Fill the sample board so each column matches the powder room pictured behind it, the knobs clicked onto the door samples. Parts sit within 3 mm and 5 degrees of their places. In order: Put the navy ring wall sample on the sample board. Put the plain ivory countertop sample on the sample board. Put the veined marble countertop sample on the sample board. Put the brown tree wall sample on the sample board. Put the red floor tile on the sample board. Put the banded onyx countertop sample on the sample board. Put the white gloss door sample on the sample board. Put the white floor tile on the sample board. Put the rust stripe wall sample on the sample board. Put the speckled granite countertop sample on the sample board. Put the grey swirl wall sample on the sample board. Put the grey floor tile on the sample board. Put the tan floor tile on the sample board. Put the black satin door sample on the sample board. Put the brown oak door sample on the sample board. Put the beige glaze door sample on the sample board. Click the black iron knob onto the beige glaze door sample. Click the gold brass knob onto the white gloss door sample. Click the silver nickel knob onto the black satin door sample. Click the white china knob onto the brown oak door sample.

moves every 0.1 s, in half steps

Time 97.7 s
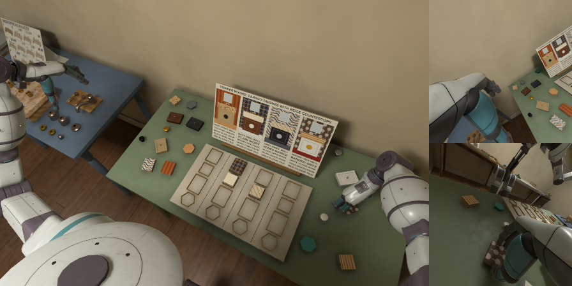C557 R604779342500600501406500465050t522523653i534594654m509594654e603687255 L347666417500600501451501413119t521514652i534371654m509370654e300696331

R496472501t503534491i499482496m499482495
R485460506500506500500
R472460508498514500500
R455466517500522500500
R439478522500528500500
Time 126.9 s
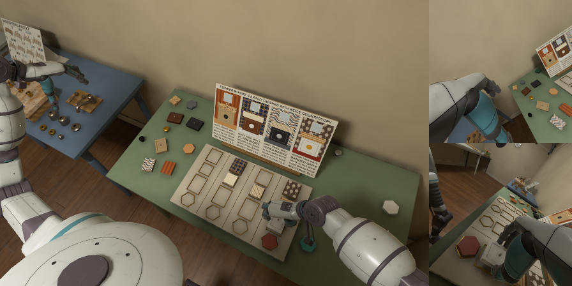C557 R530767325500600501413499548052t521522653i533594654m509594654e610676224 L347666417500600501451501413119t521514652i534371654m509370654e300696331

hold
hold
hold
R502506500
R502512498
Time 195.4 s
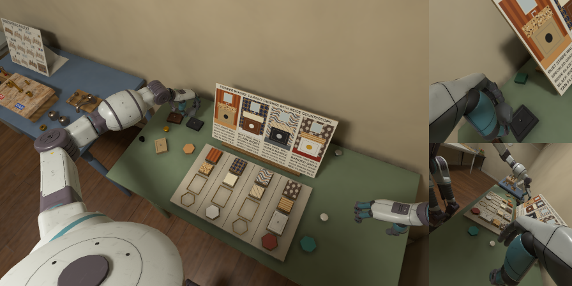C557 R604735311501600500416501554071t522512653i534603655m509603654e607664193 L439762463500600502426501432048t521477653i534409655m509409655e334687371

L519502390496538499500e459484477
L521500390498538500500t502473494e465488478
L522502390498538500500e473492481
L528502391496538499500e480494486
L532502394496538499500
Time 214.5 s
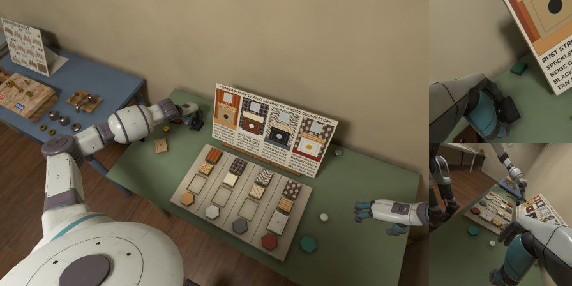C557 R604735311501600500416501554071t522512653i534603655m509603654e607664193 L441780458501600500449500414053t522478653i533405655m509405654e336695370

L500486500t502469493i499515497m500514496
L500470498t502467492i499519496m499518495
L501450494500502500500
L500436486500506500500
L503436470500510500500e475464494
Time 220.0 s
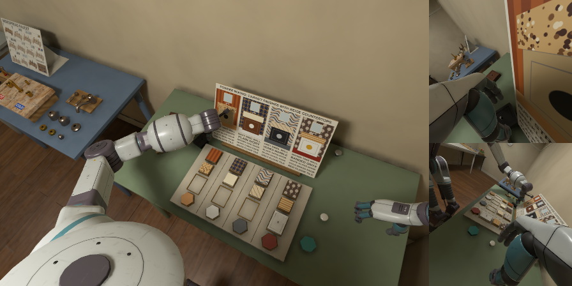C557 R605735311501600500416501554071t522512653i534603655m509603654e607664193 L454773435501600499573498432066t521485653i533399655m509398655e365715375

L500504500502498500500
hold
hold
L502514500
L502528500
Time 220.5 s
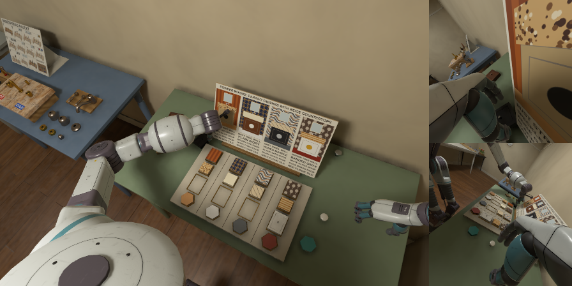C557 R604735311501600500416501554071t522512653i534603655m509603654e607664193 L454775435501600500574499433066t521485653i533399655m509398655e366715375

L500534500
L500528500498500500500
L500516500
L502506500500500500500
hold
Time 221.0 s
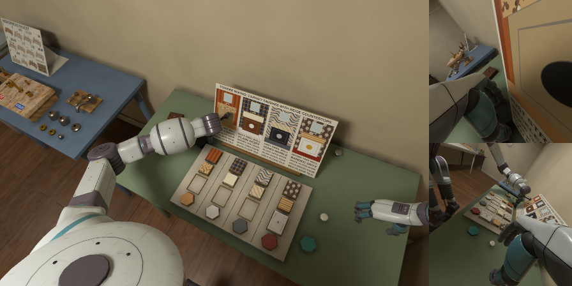C557 R604735311501600500416501554071t522512653i534603655m509603654e607664193 L454780435501600499574499433066t521485653i533399655m509398655e367718374

L500500500
Lt500496500i500502500m500502500
Lt500493500i500505500m500506500
L500502500i500508500m500509500
Lt500495500i500505500m500506500
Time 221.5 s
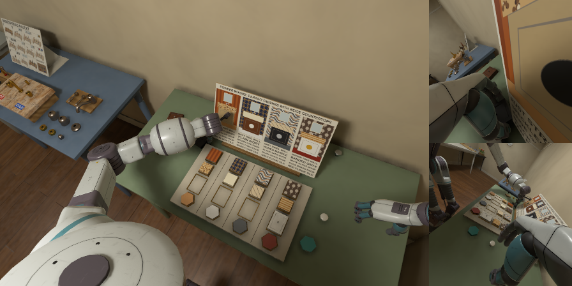C557 R604735311501600500416501554071t522512653i534603655m509603654e607664193 L454780435501600499574499433055t521480653i534404655m509404655e367718374

Lt501500500i500501500m500501500
Lt501487498i500505499m499505498
L500498500t502474495i499512498m499511497
L500486500t503465492i499517497m499516496
L500468498t503467492m500516496e497484508
L503448494500504500500t503466491i498519496m499518495e494476511
L506436491500508500500e490474511
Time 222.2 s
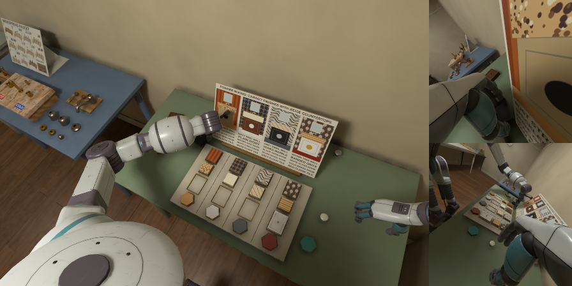C557 R604735311501600500416501554071t522512653i534603655m509603654e607664193 L454774435501600500573499432052t521477653i534405655m509405655e366715375

L509438481500516500500e485476508
L513450472500524502500e479478505
L516472462500532502500t502467492i499518497m500516495e478484500
L521484459498536500500t502468492i499517497e474488498
L521492457498536500500t502469493m500516496e474490496
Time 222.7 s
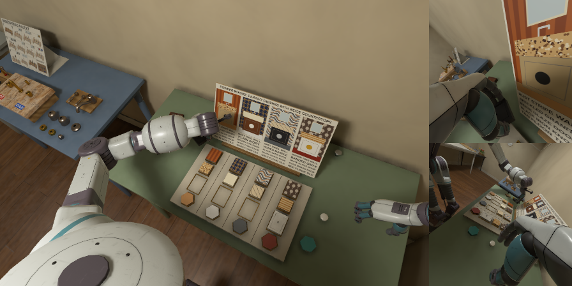C557 R604735311501600500416501554071t522512653i534603655m509603654e607664193 L458763427500600500555500416052t521478653i534405655m509405654e360710376

L522498455498538500500t502470493i499516497m499515496e474492496
L522500455500538500500t502471493i499515497e473490493
L522500455500538498500m499514496e475492494
L522498455498538498500t502472494e475490494
L520502455498536500500e477492494
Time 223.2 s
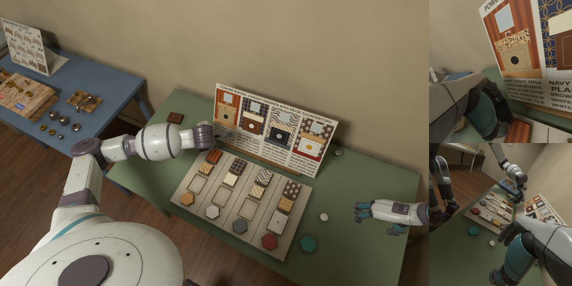C557 R604735311501600500416501554071t522512653i534603655m509603654e607664193 L464763414500600500522500403052t521478653i534405654m509405655e354708374

L521500457498536500500e478490496
L520502455498538500500
L520500455498538498500t503471493
L522498455500538498500
L522500455500538498500
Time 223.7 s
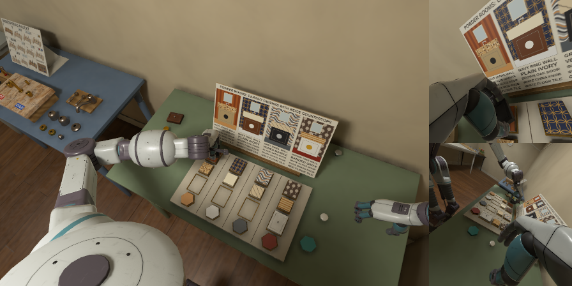C557 R604735311501600500416501554071t522512653i534603655m509603654e607664193 L470762402500600500488500401052t521478653i534406654m509406654e349706373

L522500455498538500500t503469493i498516498m500515496
L521500457498538500500t503468493m500516496e486486498
L522500455498538500500i498516497e486486500
L522500455498536498500t503469493e488490498
L520502455498536498500e488494498
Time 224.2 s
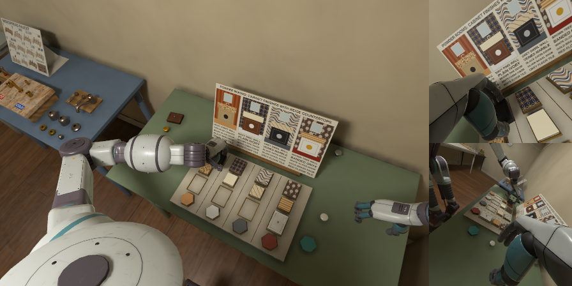C557 R604735311501600500416501554071t522512653i534603655m509603654e607664193 L476762390500600500454500411052t521478653i533406655m509406655e346703372

L521498457498538498500t503470493i499515497m499514496e490492500
L521498457498538500500e494492501
L521500457500538500500e498492502
L522500455500538500500e498492502
L522502455498538500500e499494504
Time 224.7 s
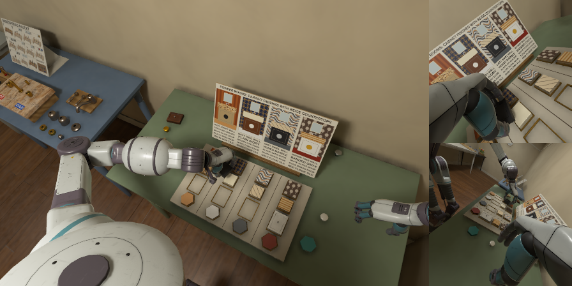C557 R604735311501600500416501554071t522512653i534603655m509603654e607664193 L481762378500600501426500433052t521478653i534406655m509406655e345702373

L523498457498538498500e503492505
L522500455498538498500e505492507
L522498455498536500500
L522500455498536500500
L523500457498538500500
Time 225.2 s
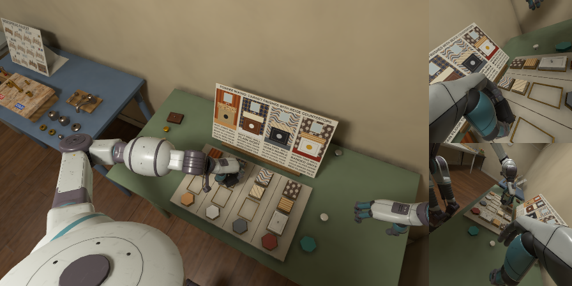C557 R604735311501600500416501554071t522512653i534603655m509603654e607664193 L487762366501600501407501462052t521478653i534406655m509406655e348700375

L521500457498538500500
L521500457498538500500
L522500455498538500500
L522500455498538500500e530488515
L521500457498538500500e532488517
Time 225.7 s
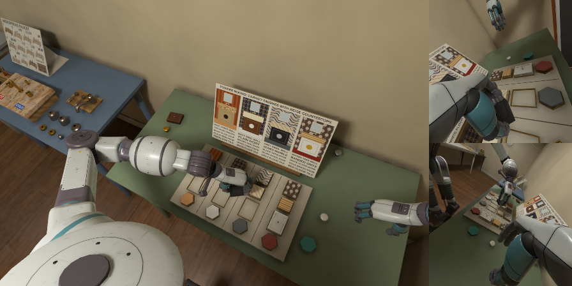C557 R604735311501600500416501554071t522512653i534603655m509603654e607664193 L493762353501600500400501497052t521478653i534406655m509406655e354699378

L523498457500538500500e536490516
L522502455500536500500e540496517
L522498455498536500500
L522504455498538502500
L521504459500536500500
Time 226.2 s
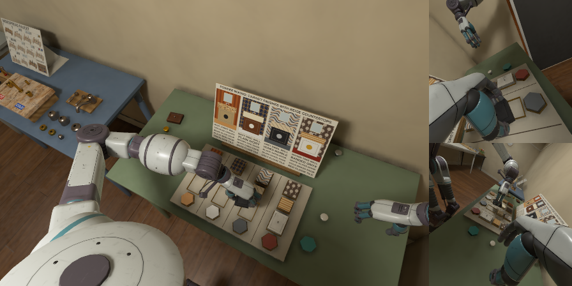C557 R604735311501600500416501554071t522512653i534603655m509603654e607665193 L498762342501600500405501531052t521478653i534406655m509406655e364697383

L518512463500532500500
L515520470498526500500
L509528481498516500500
L504530490
L500520498500502500500
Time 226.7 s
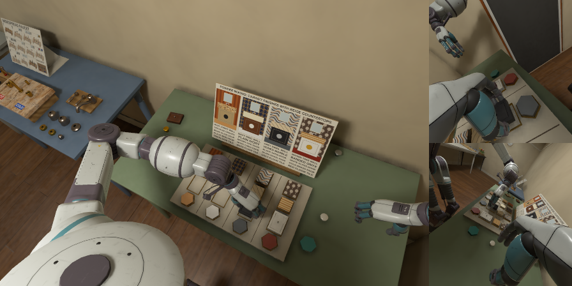C557 R605735311501600500416501554071t522512653i534603655m509603654e607664193 L502768335501600500413501549052t521478653i534406655m509406655e372700384

hold
hold
hold
L498506500
L498512500498500502500
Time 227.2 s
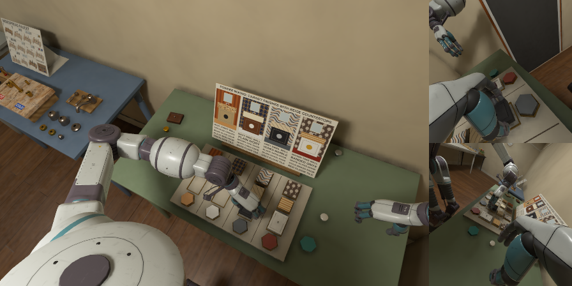C557 R604735311501600500416501554071t522512653i534603655m509603654e607664192 L502770335501600500413501550052t521478653i534406655m509406655e372701383

L498518500
L500520500
L500518500
L500512500
L500510500e502496500
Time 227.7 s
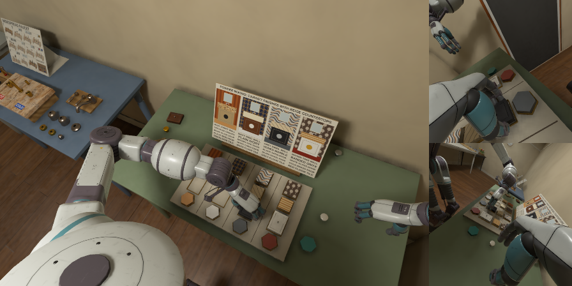C557 R604735311501600500416501554071t522512653i534603655m509603654e607664193 L502774335501600499413501550052t521478653i534406655m509406655e372703383

L500508500
L500504500
hold
L500500500
hold
Lt502477495i499512498m500511497
Lt501492499i500504499m500504499
L500498500t500501500i500499500m500499500
hold
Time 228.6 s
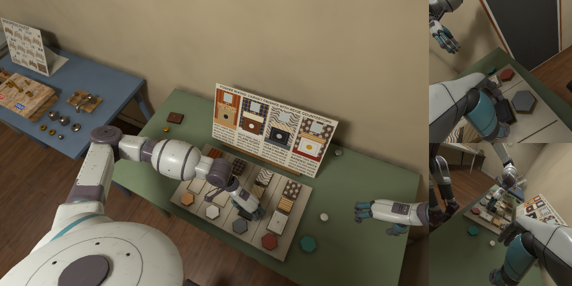C557 R604735311501600500416501554071t522512653i534603655m509603654e607664193 L502775335501600499413501550055t521480653i534404655m509404655e372702383

Li500499500m500499500
Lt501500500i500499500
Lt500502500i500497500m500497500
Lt500507500i500493500m500493500
L500498500t500510500i500491500m500491500
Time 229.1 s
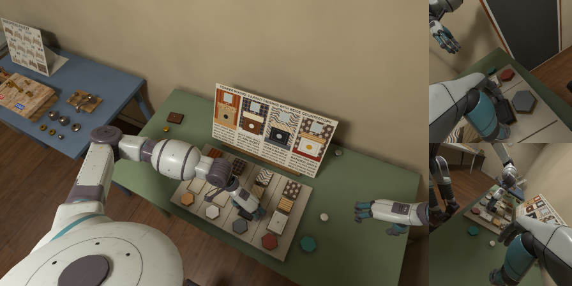C557 R604735311501600500416501554071t522512653i534603655m509603654e607664193 L502775335501600499413501550066t521485653i534399655m509399655e372702383

L500484500t500507500i500494500
L500470500m500497500
L497464504
L494468509500498500500
L484476526500490500500
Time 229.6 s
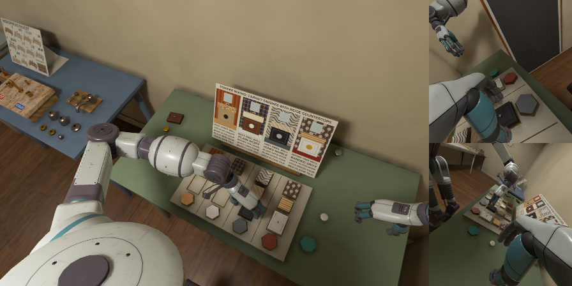C557 R605735311501600500416501554071t522512653i534603655m509603654e607664193 L501767336501600499413501548075t521490653i534395655m509394655e371699384

L470486544500484500500
L459494562500478500500
L451496577502472500500
L443498586502468500500e420472481
L441500587500468500500e423470477
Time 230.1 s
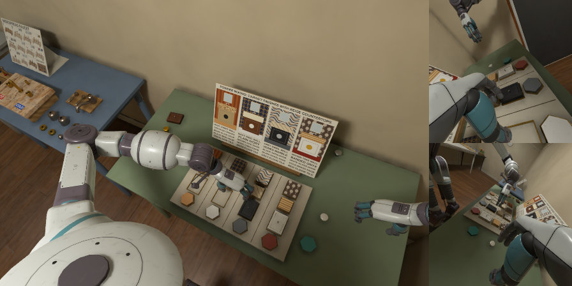C557 R604735311501600500416501554071t522512653i534603655m509603654e607664193 L488766355501600500403501526075t521490653i534395655m509394655e354694380

L442500590500468500500e427474476
L442500590500466500500e434478473
L443502588500466500500e438478473
L442500590502468500500
L442500590502468500500
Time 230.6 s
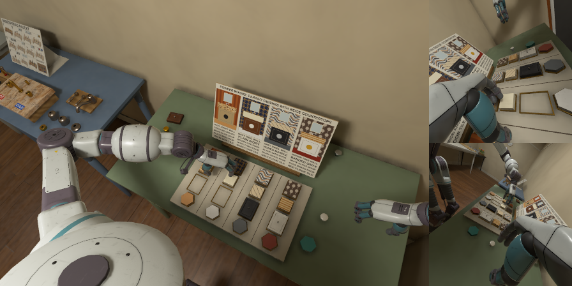C557 R604735311501600500416501554071t522512653i534603655m509603654e607664193 L473766379501600499400501496075t521490653i534395655m509394655e336687373

L443500588502468500500
L443500588502466500500
L443500588500466500500
L442502590500468500500
L442500590502468500500e474480486
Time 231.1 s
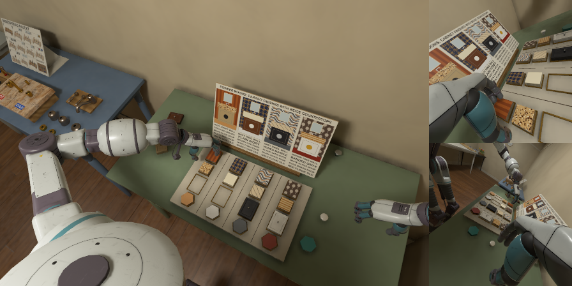C557 R604735311501600500416501554071t522512653i534603655m509603654e607664193 L458766403501600499406501466075t521490653i534395655m509394655e326683366

L442500590502468502500
L442500590502468500500
L443500588502466500500
L441500587502466500500
L443500588500468500500
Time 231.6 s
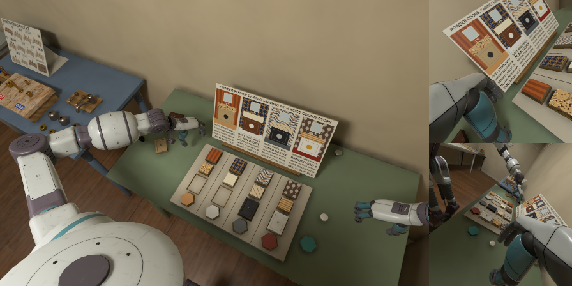C557 R604735311501600500416501554071t522512653i534603655m509603654e607664192 L442766427501600499421500439075t521490653i534395655m509394655e321680363

L442500590502468500500
L443502588502468502500e502494502
L443500588502466502500e503494505
L445498588502466500500e505498505
L445502588502468500500
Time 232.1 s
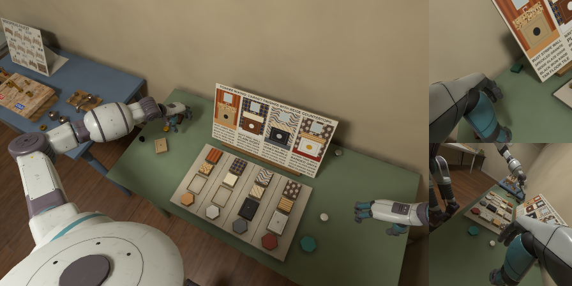C557 R604735311501600500416501554071t522512653i534603655m509603654e607664193 L426766451501600499443500418075t521490653i534395655m509394655e321679364

L445502588502468500500
L445508584502468502500
L453514573502472502500
L464522559502478500500
L478528535502488500500
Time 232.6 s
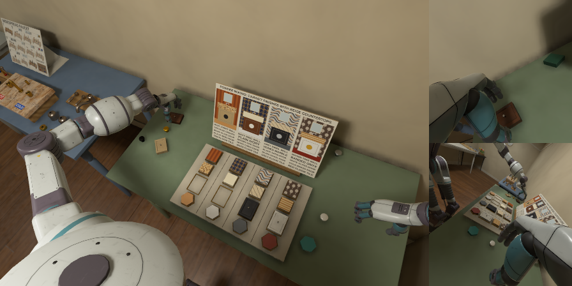C557 R604735311501600500416501554071t522512653i534603655m509603654e607664193 L414770470501600499465499406075t521490653i534395655m509394655e325682366

L489530516502494500500
L499520504
L502508500
hold
hold
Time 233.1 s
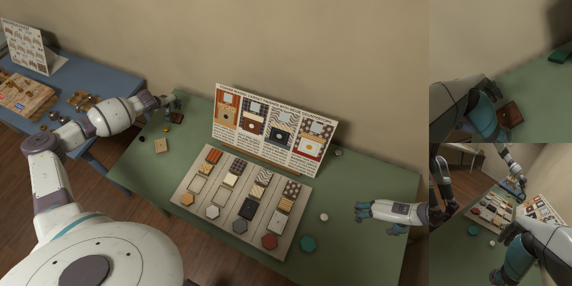C557 R604735311501600500416501554071t522512653i534603655m509603654e607664193 L413773471501600500466500406075t521490653i534395655m509394655e327684367

L500514498
L498528498e506504503
L498534500
L500526502
L500518498
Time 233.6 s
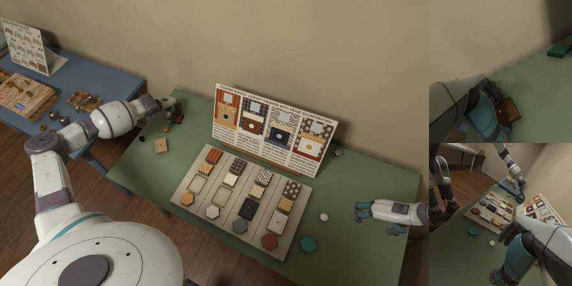C557 R604735311501600500416501554071t522512653i534603655m509603654e607664193 L413780471501600500466500406075t521490653i534395655m509394655e328686367

hold
hold
L500500500
Lt501498500i500502500m500502500
Lt501494500i500505500m500505500
L500502500t500491500i500508500m500509500
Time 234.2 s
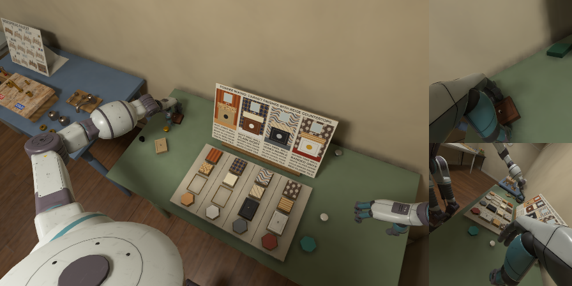C557 R604735311501600500416501554071t522512653i534603655m509603654e607664193 L413780471501600500466500406068t522486653i534398655m509398655e328686367

Lt500489500i500510500m500510500
Lt500489500i500511500m500511500
Lt500492500i500505500m500505500
Lt500496499m500502499
Lt501482497i499508498m499508497
L500498500t503470493i498514497m499514495
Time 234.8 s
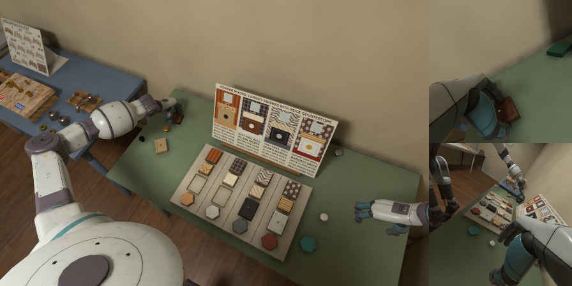C557 R604735311501600500416501554071t522512653i534603655m509603654e607664193 L413780471501600500466500406053t521479653i534406655m509406654e328686367

L502486500t503467492i498516497m499515495
L502468500t503465492i498518497m499517496
L503448492502502500500t503466492
L507436483500506502500
L516436466500514502500t503467492
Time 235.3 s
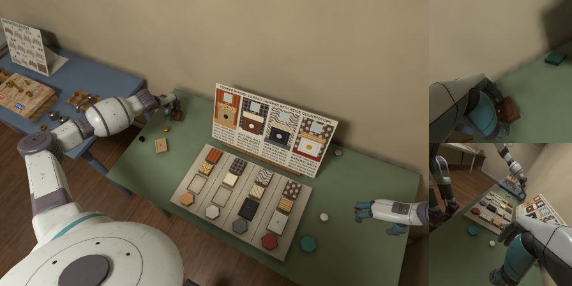C557 R604735311501600500416501554071t522512653i534603655m509603654e607664193 L414769468500600500463500407052t521479653i533406655m508407654e325683366

L526448452500522500500
L536470433498528500500t502469493i499516497m500515496
L544484420498534500500t502470493e478480486
L547496415498538500500i499515497m500514496e482484489
L547498413498538500500t502471494e486490489
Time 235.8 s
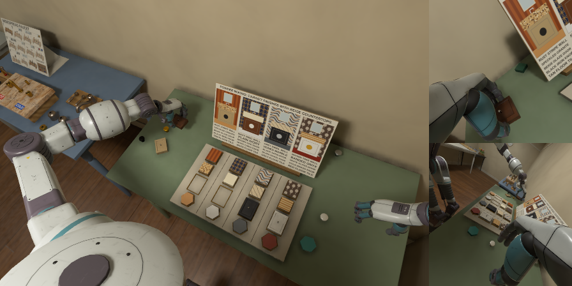C557 R604735311501600500416501554071t522512653i534603655m509603654e607664193 L425763449500600501438501422052t521479653i533407655m509407654e319677362

L547502413498538500500e488494490
L547498413498538498500
L547502411496538497500
L547502411498538500500
L547502413498538500500
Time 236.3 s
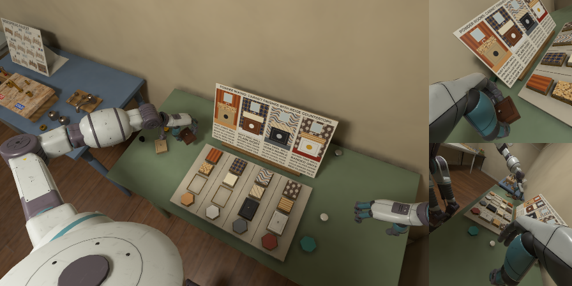C557 R604735311501600500416501554071t522512653i534603655m509603654e607664193 L437762425500600502415501448052t521479653i533407655m509407654e317677360

L547502413498538500500
L547502413498538500500
L547502411498538500500e512502510
L547502411498538500500
L549500413498538500500
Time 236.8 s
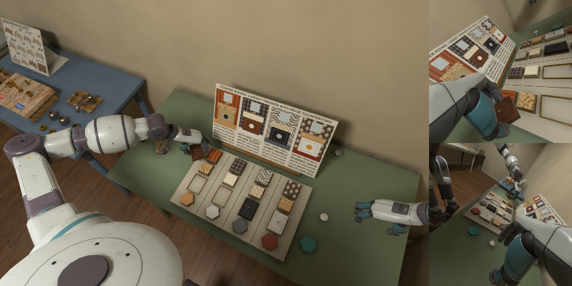C557 R604735311501600500416501554071t522512653i534603655m509603654e607664193 L450762402501600502402501480052t521479653i533407655m509407654e319678362

L547502413496538499500
L547500413498538500500
L549500413498538500500
L547502413498538502500e536516526
L547500413498538500500e542516527
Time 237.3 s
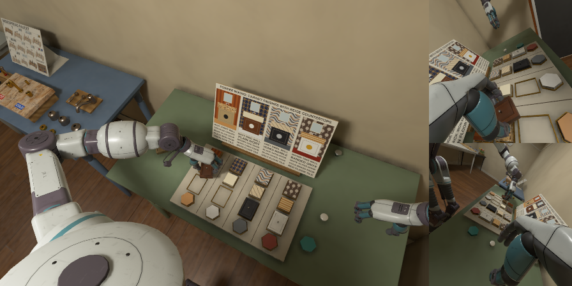C557 R604735311501600500416501554071t522512653i534603655m509603654e607664193 L462762379501600501401501515052t521479653i533407655m509407654e326682367

L547500413498538500500e544518528
L549500413498538500500
L544506416498536500500t501472494i499514497
L539514427498530500500
L530522444500524500500
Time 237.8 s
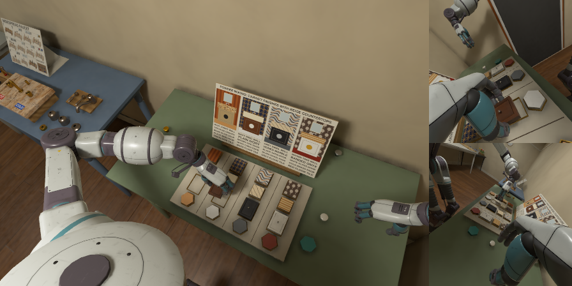C557 R604735311501600500416501554071t522512653i534603655m509603654e607664193 L474764357502600500411501545052t521479653i534407654m509407654e338688374

L518528465500516500500
L509530483
L503520494498502500500
Lt502471493
hold
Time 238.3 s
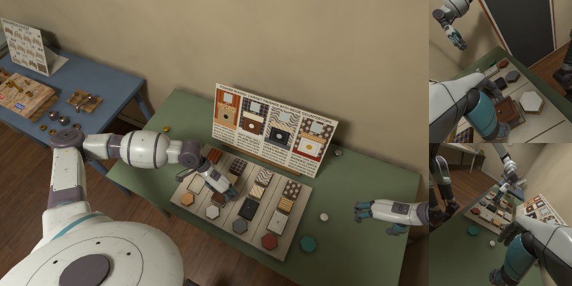C557 R604735311501600500416501554071t522512653i534603655m509603654e607664193 L476769354502600500413501549052t521479653i534407654m509407654e343693375

hold
L500506500t502469493i499515497
L500512502500500502500
L500516502
L500518500
L500518500
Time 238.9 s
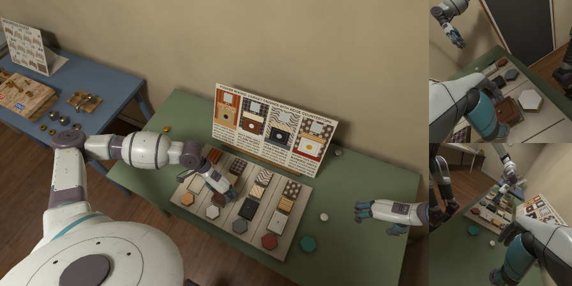C557 R604735311501600500416501554071t522512653i534603655m509603654e607664193 L475772354501600499413501549052t521479653i534407654m509407654e344694375

L500514500t502470494
L500510500e502498500
L500508500e502496502
L500504500
hold
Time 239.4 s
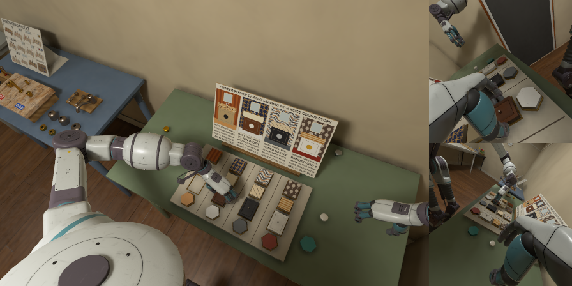C557 R604735311501600500416501554071t522512653i534603655m509603654e607664193 L476775354501600499413501549052t520479653i534407654m509407654e344694375

hold
L500500500
Lt502478496i499511498m499511497
Lt501492499i500504499m500504499
L500498500t500501500i500499500m500499500
hold
Li500499500m500499500
